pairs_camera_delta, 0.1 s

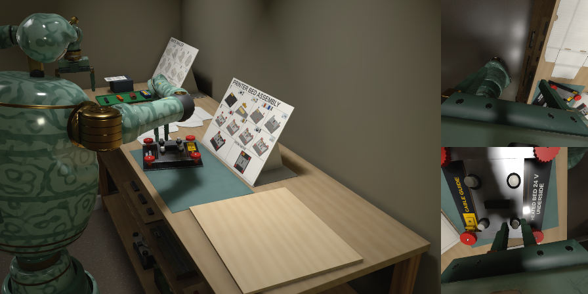R -230 -35 1675, -1 91 41, -93 14 -34, 26. L -557 -223 1661, -1 91 41, 94 -13 32, 110. Base. Camera 720, 1 -91 -41

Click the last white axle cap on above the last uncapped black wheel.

R: position x=+0 y=+1 z=+0 rotation rx=-0.1 ry=+0.0 rz=-0.1 | L: position x=+0 y=+0 z=+0 | base forward=+0 left=+0 turn_left=+0.0
